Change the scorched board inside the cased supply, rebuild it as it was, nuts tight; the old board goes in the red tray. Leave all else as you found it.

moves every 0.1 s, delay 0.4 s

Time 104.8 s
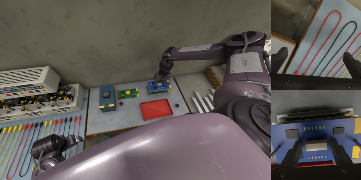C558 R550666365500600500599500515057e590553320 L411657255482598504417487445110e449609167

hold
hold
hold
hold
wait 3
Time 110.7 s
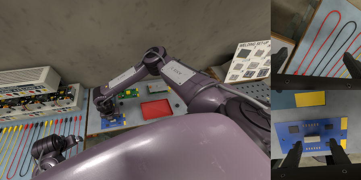C558 R463672301500600500599500517053e523567325 L411657255482598504417487445110e450609168

R538486533
R538487533
R537487533
R537486533e536484496
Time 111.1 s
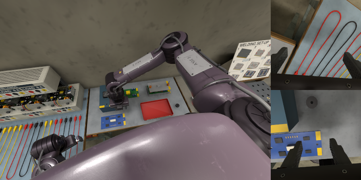C558 R478663314500600500599500517053e540557331 L411657255482598504417487445110e450609167

R538486533e534486494
R537486533e531488493 Le499501502
R538487533e528489492
R537486534
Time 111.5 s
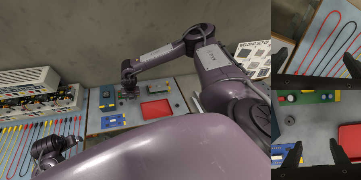C558 R494657329500600500599500517053e559551332 L411657255482598504417487445110e450609167

R537487533
R537487533
R533494529
R527506523
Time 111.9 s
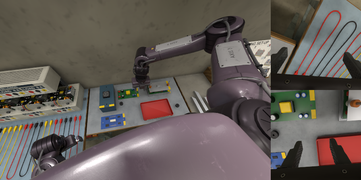C558 R511652344500600500599500517053e573546328 L411657255482598504417487445110e450609167

R517514515
R508516506
R501511501
R499504499
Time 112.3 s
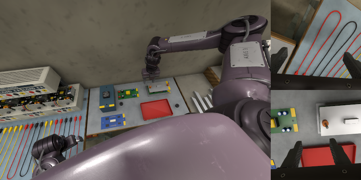C558 R526648358500600500599500517053e582544325 L411658255482598504417487445110e449609167

hold
R500499498
hold
hold
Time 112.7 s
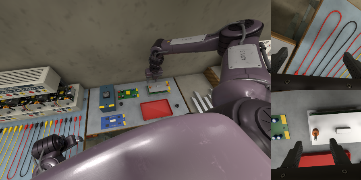C558 R531654363500600500599500517053e582546324 L411658255482598504417487445110e449609167

R499513499500500500482
R499527499
R500533498
R500531499e487514506
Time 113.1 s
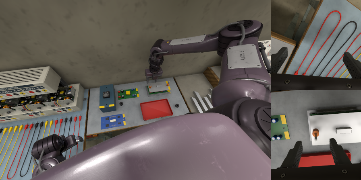C558 R531654363500600500599500517053e583547325 L411658255482598504417487445110e450609167

R500525499e489511504
R500516499e493508502
R500507498
hold
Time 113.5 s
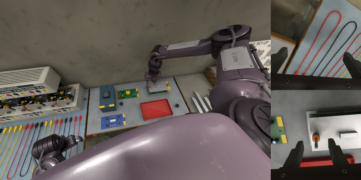C558 R531664363500600499599500517040e579551326 L411658255482598504417487445110e450609167

hold
hold
R500499499501500500476
hold
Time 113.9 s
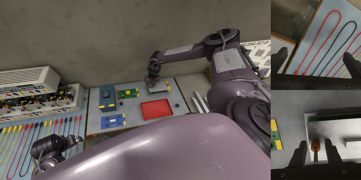C558 R531672363500600500599500517035e576554327 L411657255482598504417487445110e450609167

R500499499500500500500
hold
hold
hold
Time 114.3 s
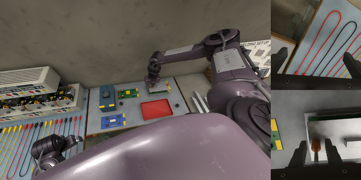C558 R531672362500600500599500517035e577554327 L411657255482598504417487445110e450609167

R500498499
R500490499
R500482499500500500490
R500477499
R500474498
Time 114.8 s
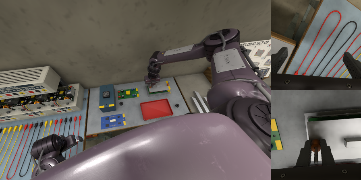C558 R531672363500600500599500517017e577554327 L411657255482598504417487445110e449609167

R500473499
R500473499500503500500
R498468499500520500500
R496464499500539500500e504491497
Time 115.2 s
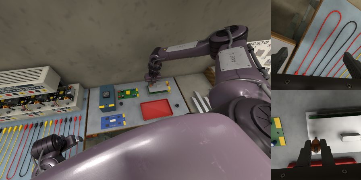C558 R531664363500600500599500517017e579551326 L411657255482598504417487445110e449609167

R489466501500547500500e499491500
R482475503500549500500e489497505
R478497504499549500500e481507509
R477520504499549500500e476517511
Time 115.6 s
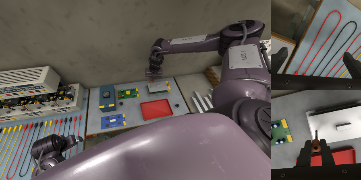C558 R531651363500600501600500495017e583546324 L411657255482598504417487445110e449609167

R481532503500550500500e478522509
R487537502501547500500
R492542500501533500500
R495544500501517500500
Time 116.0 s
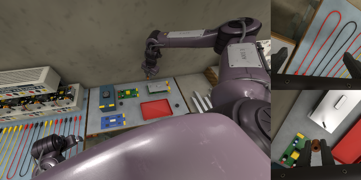C558 R523645365500600500571500429017e580545326 L411657255482598504417487445110e449609168

R497546500500507500500
R497545500
R498538499
R500529499
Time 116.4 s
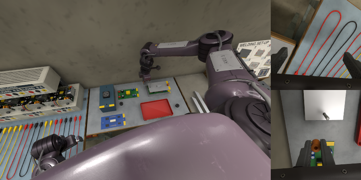C558 R518663365500600500520500402017e572556329 L411657255482598504417487445110e450609167

R501520499
R500513499
R500505499
hold
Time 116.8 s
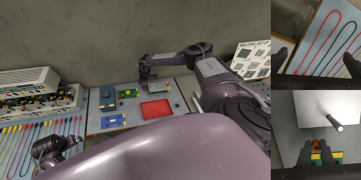C558 R517681366500600499517499401017e564567329 L411657255482598504417487445110e450609167

hold
R500499499501500500518
hold
hold
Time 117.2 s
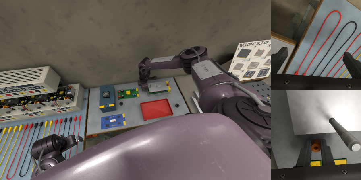C558 R517686366500600500517500401017e562571328 L411657255482598504417487445110e450609167

hold
hold
hold
R500498499
R500490499
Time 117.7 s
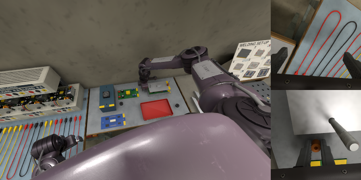C558 R517686366500600501517501401017e562571328 L411657255482598504417487445110e450609167

R501479499e505486503
R501466499
R502455499
R504450499
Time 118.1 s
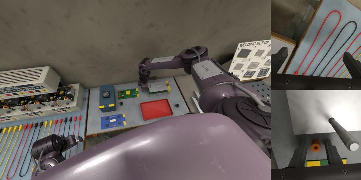C558 R517686366500600500517500401035e562571328 L411657255482598504417487445110e450609167

R505450499499499500500
R508451499499496500500
R512451500500492500500e517474497
R518454500500482500500
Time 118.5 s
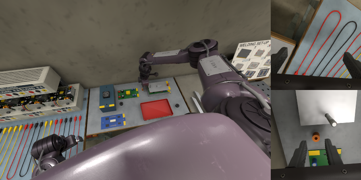C558 R517673366500600501517501401035e568562329 L411657255482598504417487445110e450609167

R524457500500472500500
R533465500500467499500
R540475500499466499500
R545488501499467500500
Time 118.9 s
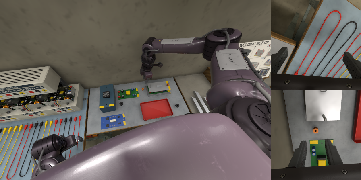C558 R521651366500600501523501403035e576552327 L411657255482598503417487445110e450609167

R548498502500467500500
R549505501500466500500
R548509501500466500500
R545516501500467499500e514502488
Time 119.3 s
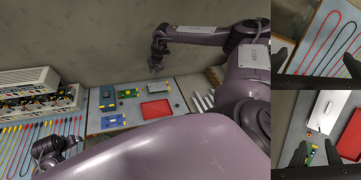C558 R534635367500600500564500423035e588544322 L411657255482598504417487445110e450609167

R539523501501468499500e510503491
R526528501501471500500
R515530500500475500500
R506524499500482500500
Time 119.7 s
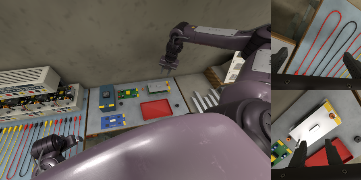C558 R555637368499600500593500464035e599545313 L411657255482598504417487445110e449609167

R501516499501489500500e496508503
R499507499e499506501
R500501498
R500498498500500500500
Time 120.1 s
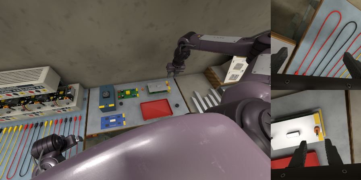C558 R568649369500600500600500507035e601547311 L410657255482598504417487445110e449609168

hold
R499501499
R499513499
R499525498
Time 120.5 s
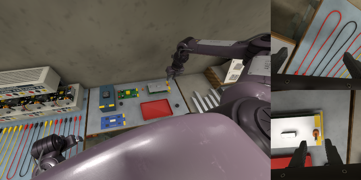C558 R569654368500600500599500517035e601549312 L411657255482598504417487445110e449609167

R500532498
R500531499
R499524499
R499516499
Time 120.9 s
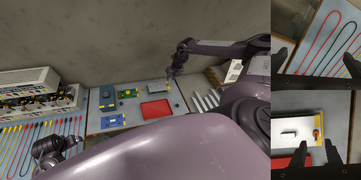C558 R569656369500600500599500517035e600550313 L411657255482598504417487445110e449609168

R500507498
R500501498
hold
hold
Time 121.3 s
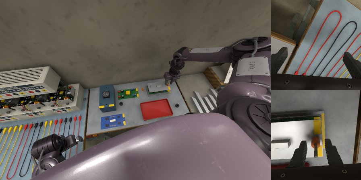C558 R569670368500600500599500517035e596554316 L411657255482598504417487445110e449609167

R500499499500500500476
hold
hold
hold
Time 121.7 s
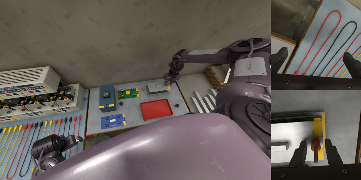C558 R569672368500600500599500517035e596555316 L411657255482598504417487445110e449609167

hold
hold
R499497499
R499490499
R499482499500500500490
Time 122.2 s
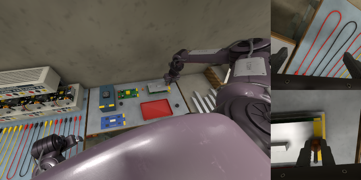C558 R569672368500600500599500517017e596555316 L411657255482598504417487445110e449609167

R500476499
R500474498
R499474498
R499472498
R501465494500500499500
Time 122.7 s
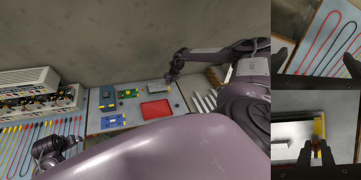C558 R569668368500600500599500517017e597554315 L411657255482598503417487445110e449609167

R504461488
R509477473
R514501460
R516520457
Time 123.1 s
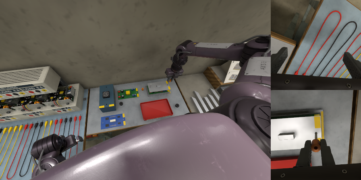C558 R569657368500600500599500517017e601550312 L411657255482598504417487445110e449609167

R515532460
R512539465
R510543471
R508545478
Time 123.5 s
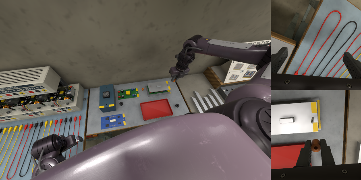C558 R573648358501600500599499517017e610549302 L411657255482598504417487445110e449609167

R505545484
R503540490
R501532494e491512511
R500522497
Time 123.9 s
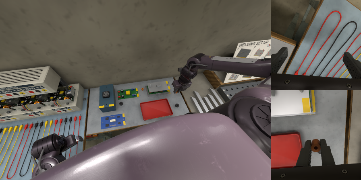C558 R578664343501600500599500517017e614552295 L410657255482598504417487445110e449609168

R500514498
R499505500
hold
R500499499
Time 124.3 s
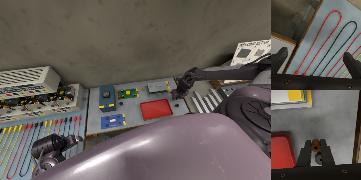C558 R580682339500600500599500517017e611556300 L410657255482598504417487445110e449609168

hold
R500499499500500500540
hold
hold
hold
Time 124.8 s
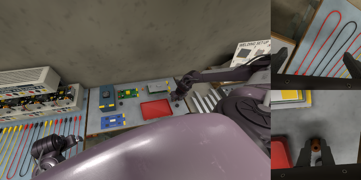C558 R580686338500600500599500517017e609558302 L410657255482598504417487445110e449609168

hold
hold
R500498499
R500490499
R499479499
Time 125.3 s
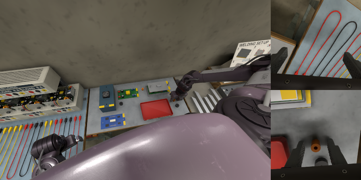C558 R580686338500600500599500517051e609558302 L410657255482598504417487445110e449609168

R496465501
R493455504
R487453510500501500500
R481457515
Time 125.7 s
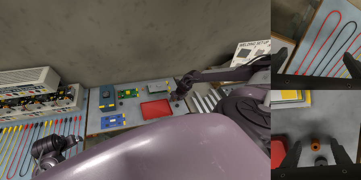C558 R580685338500600500599500517057e610557301 L410657255482598503417487445110e449609168

R475462521
R470467525
R468470528
R467472528
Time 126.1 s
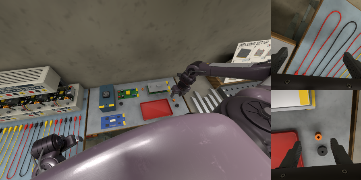C558 R577667341500600500599500516057e614553295 L410657255482598504417487445110e449609168

R466475528e476493529
R467481527500501500500
R474499522
R483518513
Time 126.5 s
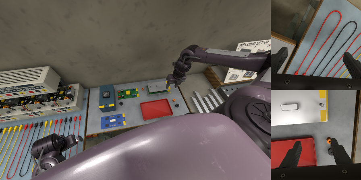C558 R565652352500600500599500516057e610552302 L410657255482598503417487445110e449609168

R493522505
R498517501
R500508499
hold
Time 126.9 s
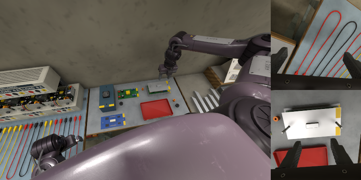C558 R552646364500600500599500515057e599551314 L411657255482598504417487445110e449609168

hold
R499499499
R499502499
R499514499
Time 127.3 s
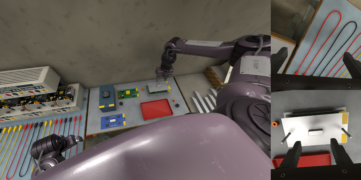C558 R550653365500600499599500515057e595553316 L411657255482598504417487445110e449609167

R500526498
R500532498
R500532499
R500526499
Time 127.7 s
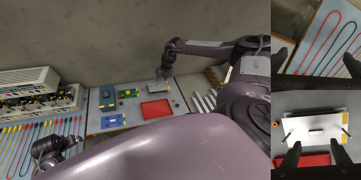C558 R550654366500600500599500515057e595553317 L411657255482598504417487445110e449609167

R500517498
R499507498
hold
R500499499
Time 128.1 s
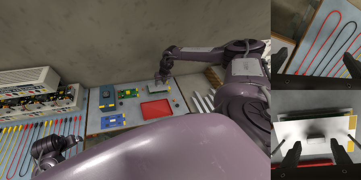C558 R550667366500600499599500515057e592558319 L411657255482598504417487445110e449609167

hold
hold
hold
R500499499500500500474
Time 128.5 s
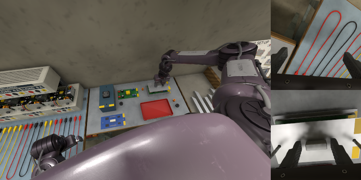C558 R550672366500600500599500515057e590560319 L411657255482598504417487445110e449609167

hold
hold
R499499498
hold
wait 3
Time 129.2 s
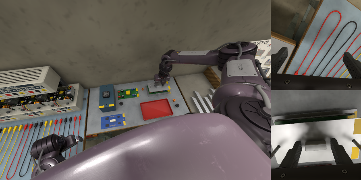C558 R550672366500600500599500515056e590560319 L411657255482598504417487445110e449609167

R500493499
R500485499
R499477499
R499473499e505487498
R500472499
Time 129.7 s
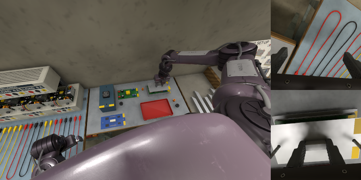C558 R550672366500600500599500515039e590560319 L411657255482598504417487445110e449609167

R499472498
R497468497500504500500
R495461495500512500500
R487463488500519500500
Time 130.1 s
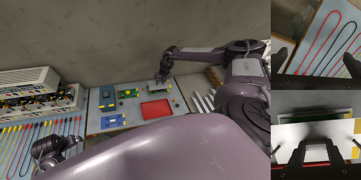C558 R550664365500600500599500515039e593557318 L411657255482598504417487445110e449609167

R476472478500521500500
R468486471500521499500
R464501468500522499500
R463511468500522500500e485506511
